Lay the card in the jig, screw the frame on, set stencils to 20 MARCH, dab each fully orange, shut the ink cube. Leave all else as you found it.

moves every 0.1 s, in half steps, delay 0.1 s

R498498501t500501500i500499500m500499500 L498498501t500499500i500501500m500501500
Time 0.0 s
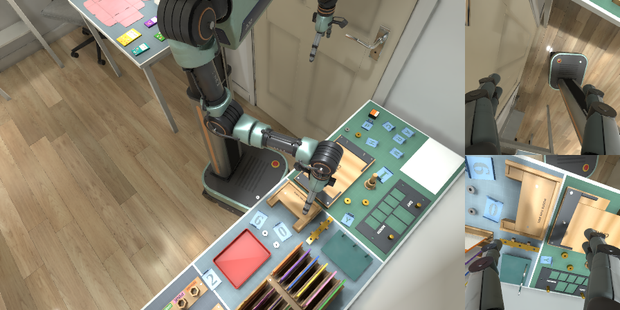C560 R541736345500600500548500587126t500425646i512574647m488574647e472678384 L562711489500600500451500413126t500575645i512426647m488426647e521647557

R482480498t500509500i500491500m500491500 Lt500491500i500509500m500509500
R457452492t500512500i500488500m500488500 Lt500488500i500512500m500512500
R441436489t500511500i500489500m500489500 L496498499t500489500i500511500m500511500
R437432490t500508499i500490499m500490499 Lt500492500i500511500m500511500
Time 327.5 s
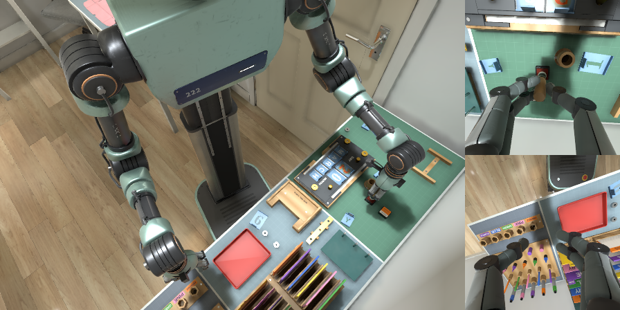C560 R445717282500600500589500545043t500469646i512530647m488530647e406676349 L597748348499600496575503566005t500512645i512489646m488491646e556671416

L493458511
L481438517
L457450534
L436474552
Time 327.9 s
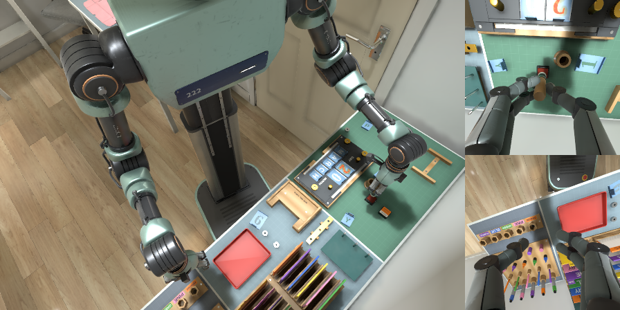C560 R445717282500600500589500545043t500469646i512530647m488530647e406676349 L595739351499600494575504566005t500512645i512488646m488491646e557670426

L426492560
L424498561
L431510556
L441522548
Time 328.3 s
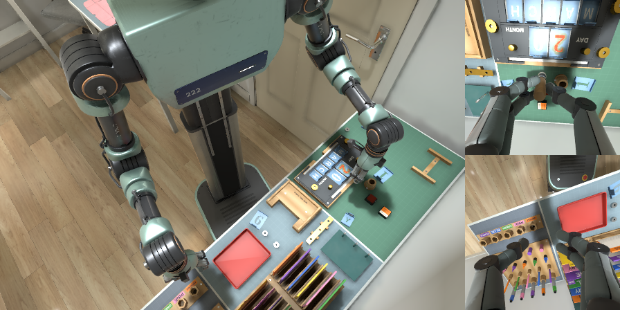C560 R445717282500600500589500545043t500469646i512530647m488530647e406676349 L579738363499600494575504566005t500512645i512488646m488491646e549668441

L462536530
L485542512
L497538503
L500524500
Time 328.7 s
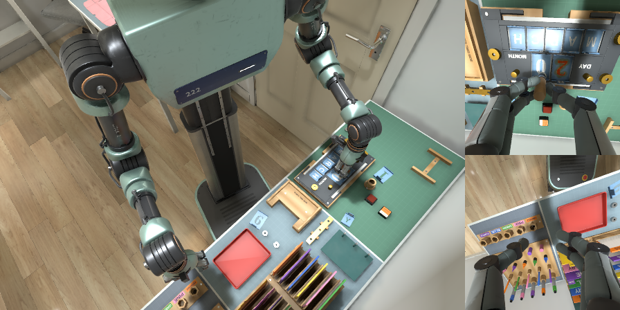C560 R445717282500600500589500545043t500469646i512530647m488530647e406676349 L572746369499600495575505566005t500512645i512488646m488491646e543669442

L500510500
hold
L499496503
L499490503
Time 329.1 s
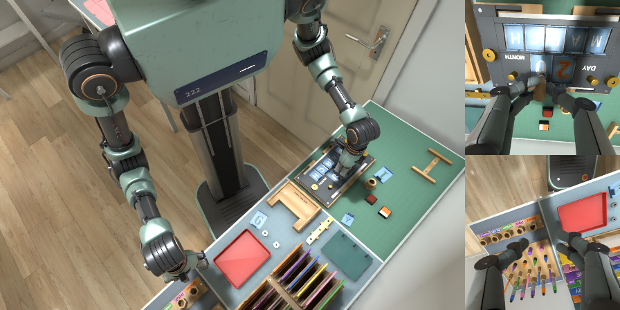C560 R445717282501600500589499545043t500469646i512530647m488530647e406676349 L572747368499600495575504566005t500512645i512489646m488491646e542669442

L497490510
L493496517
L492504513
L496510506
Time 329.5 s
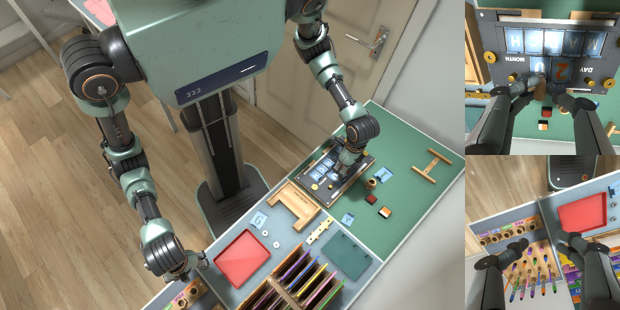C560 R445717282500600500589500545043t500469646i512530647m488530647e406676349 L572747370499600495575505566005t500512645i512488646m488491646e542668444

L498508501
hold
hold
hold
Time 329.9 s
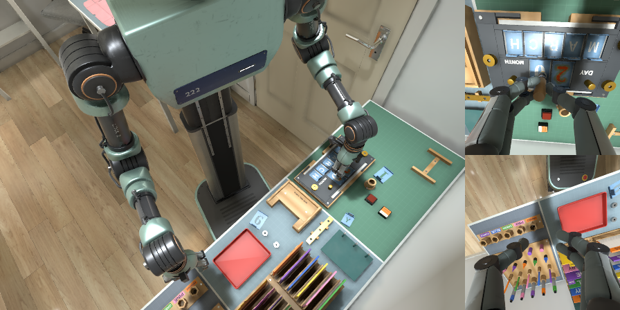C560 R445717282501600500589499545043t500469646i512530647m488530647e406676349 L571748370499600495575504566005t500511645i512488646m488491646e542668444

L501496502
L499490504
L493490509
L488496513
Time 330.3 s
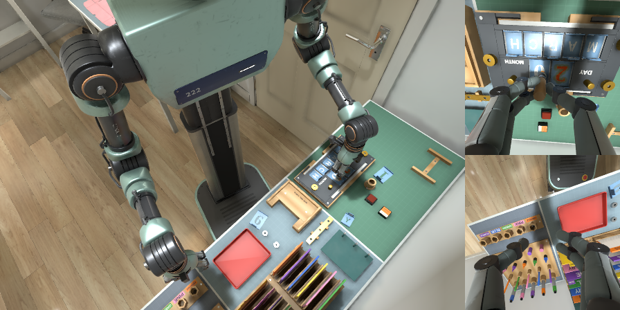C560 R445717282500600500589500545043t500469646i512530647m488530647e406676349 L571747371499600495575505566005t500512645i512488646m488491646e542668445

L491506510
L495510504
L499508503
hold
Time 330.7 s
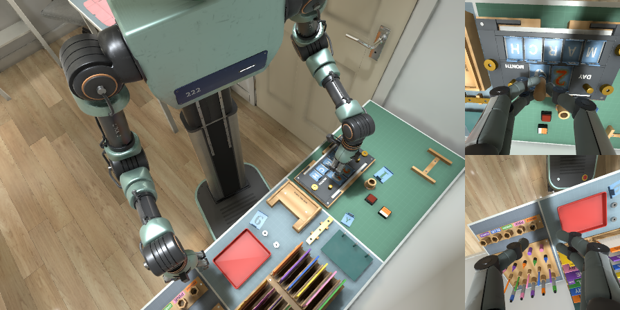C560 R445717282500600500589500545043t500469646i512530647m488530647e406676349 L570748372499600494575505566005t500512645i512488646m488491646e541668446

hold
hold
hold
L499502503
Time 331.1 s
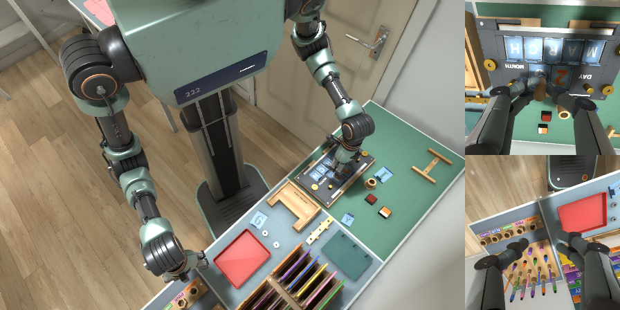C560 R445717282500600500589500545043t500469646i512530647m488530647e406676349 L570748372499600494575505566005t500511645i512488646m488491646e541668446

L499496503
L499490503
L492490507
L486496509
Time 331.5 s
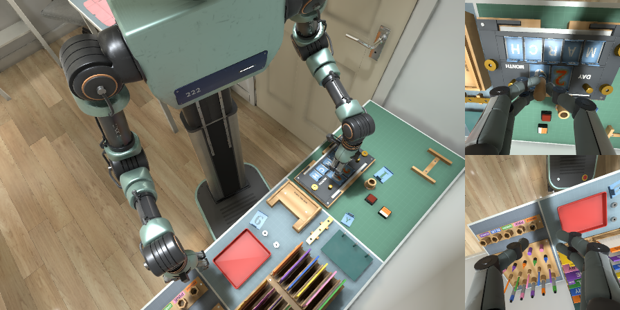C560 R445717282500600500589500545043t500469646i512530647m488530647e406676349 L570747372499600495575505566005t500512645i512488646m488491646e541667447

L488506508
L493512505
hold
hold
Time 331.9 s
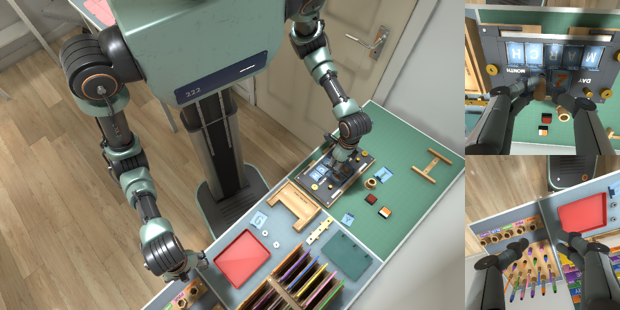C560 R445717282501600500589500545043t500469646i512530647m488530647e406676349 L568748373499600494575505566005t500511645i512488646m488491646e540667447

hold
hold
L499504503
hold
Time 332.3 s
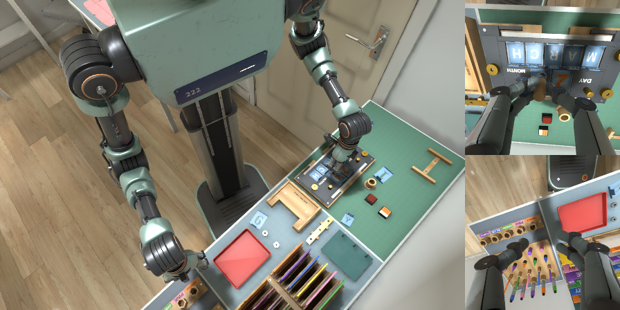C560 R445717282500600500589500545043t500469646i512530647m488530647e406676349 L568748373499600495575504566005t500511645i512488646m488491646e540667447

hold
hold
hold
hold
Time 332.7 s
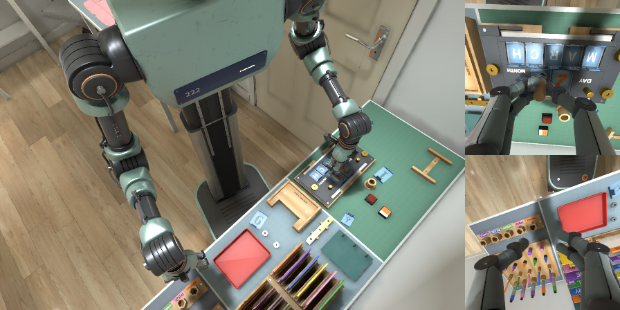C560 R445717282501600500589499545043t500469646i512530647m488530647e406676349 L568748373499600495575504566005t500511645i512488646m488491646e540667447

hold
hold
hold
L499496503
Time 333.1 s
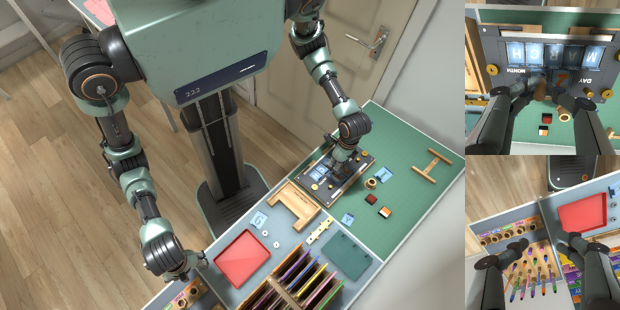C560 R445717282500600500589500545043t500469646i512530647m488530647e406676349 L568748373499600495575504566005t500511645i512488646m488491646e540667447

L502484499
L513458489
L529440475
L553456456
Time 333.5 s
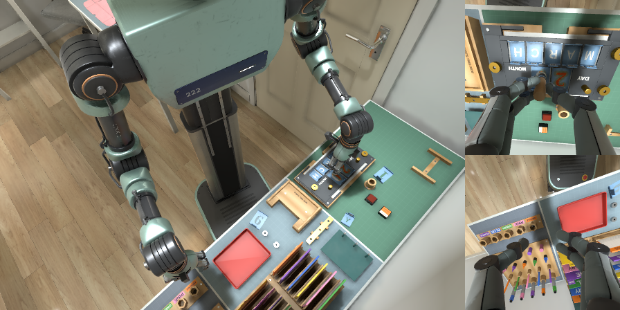C560 R445717282500600500589500545043t500469646i512530647m488530647e406676349 L570742372499600495575504566005t500512645i512488646m488491646e545666447

L574482438
L582496431
L581500429
L574510434
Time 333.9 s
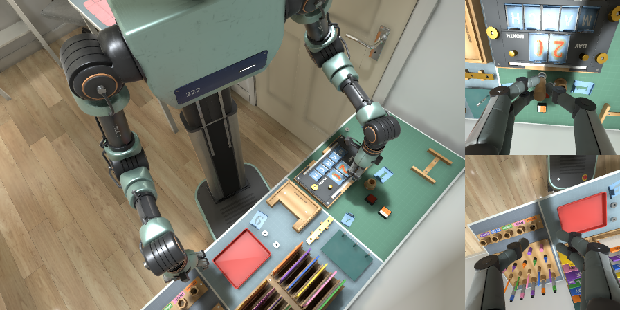C560 R445717282500600500589500545043t500469646i512530647m488530647e406676349 L586738359498600495575505566005t500512645i512488646m488491646e555669431

L563522444
L538538468
L511548490
L500540500
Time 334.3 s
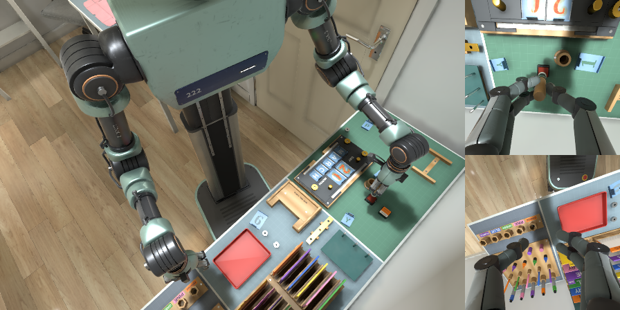C560 R445717282500600500589500545043t500469646i512530647m488530647e406676349 L597745348498600495575505566005t500512645i512488646m488491646e557671417

L499522503
hold
hold
hold
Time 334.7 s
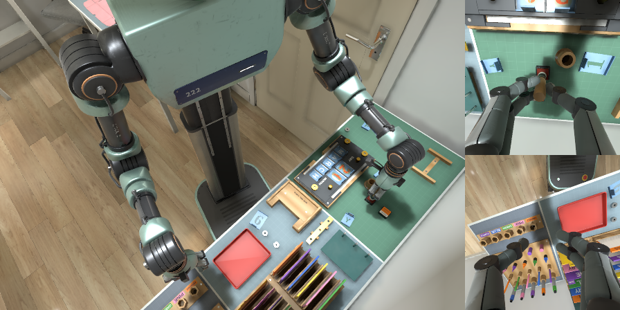C560 R445717282501600500589500545043t500469646i512530647m488530647e406676349 L597749348499600494575505566005t500512645i512489646m488491646e556671416

L499496503
L497484503
L490458508
L479438518
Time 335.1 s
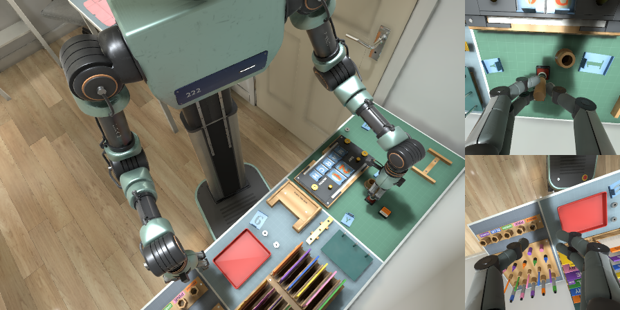C560 R445717282500600500589500545043t500469646i512530647m488530647e406676349 L597746348499600495575505566005t500512645i512488646m488491646e557671419

L454448533
L432476549
L420492555
L422498555
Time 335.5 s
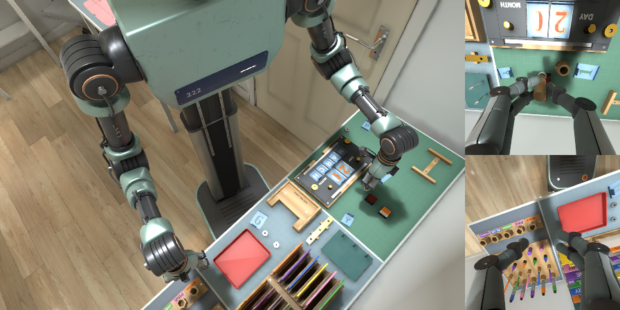C560 R445717282500600500589500545043t500469646i512530647m488530647e406676349 L586738356499600495575504566005t500512645i512488646m488491646e552670433

L427510551
L435522544
L461534526
L484542510
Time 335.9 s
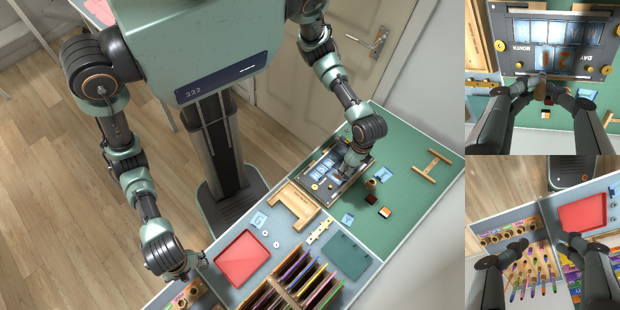C560 R445717282500600500589500545043t500469646i512530647m488530647e406676349 L571741366499600495575504566005t500512645i512488646m488491646e542669442

L497538503
L500526500
hold
hold
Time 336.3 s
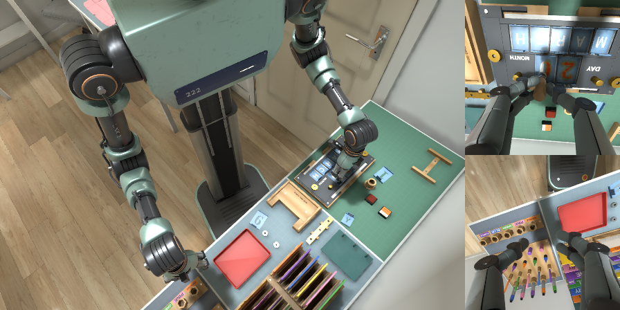C560 R445717282500600500589500545043t500469646i512530647m488530647e406676349 L571748366499600494575505566004t500511645i512489646m488491646e540670440

L499496504
L498490505
L492490507
L486496509
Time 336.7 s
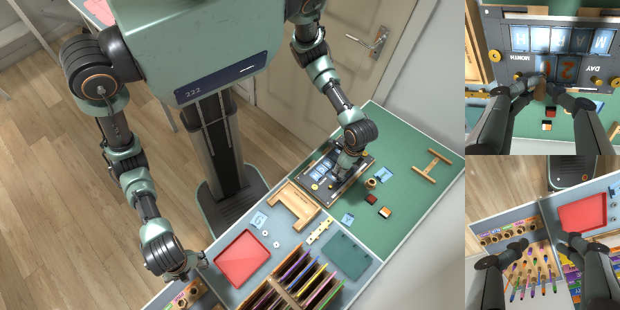C560 R445717282500600500589500545043t500469646i512530647m488530647e406676349 L570747367499600495575504566005t500512645i512488646m488491646e540670441

L488504508
L493510505
L499508503
hold
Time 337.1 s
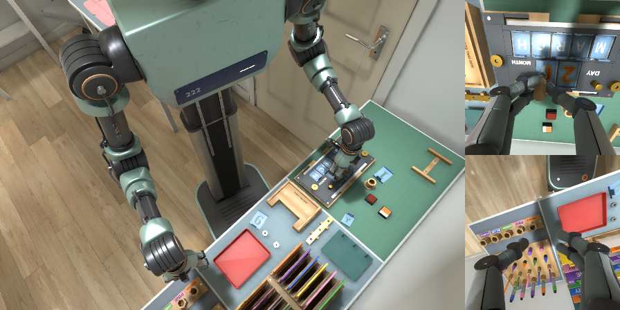C560 R445717282500600500589500545043t500469646i512530647m488530647e406676349 L569748368499600494575505566005t500511645i512489646m488491646e539670442

L501504502
hold
L499496503
L498490505
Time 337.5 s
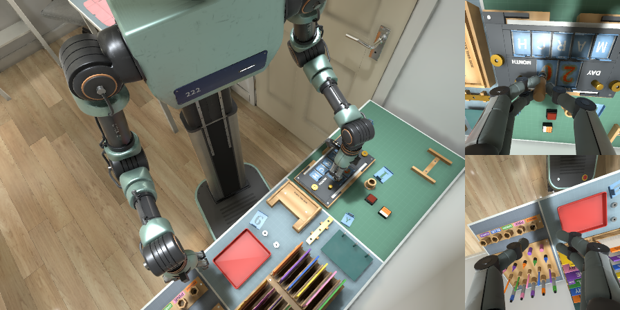C560 R445717282500600500589500545043t500469646i512530647m488530647e406676349 L569747368499600495575504566005t500512645i512488646m488491646e539670442

L494490508
L489496512
L491504510498500501500
L496510506m500510496
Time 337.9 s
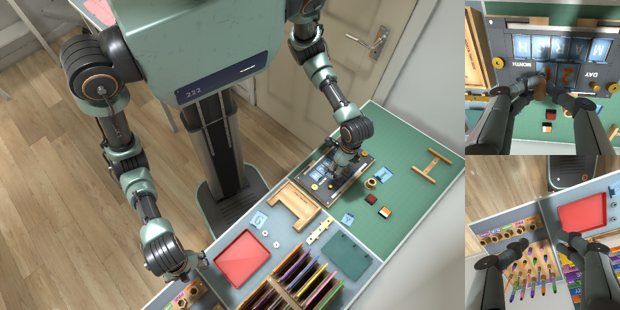C560 R445717282500600500589500545043t500469646i512530647m488530647e406676349 L567747370499600495575505566005t500512645i512488646m488491646e538669444

L499510503
L498504501
L499504503
hold
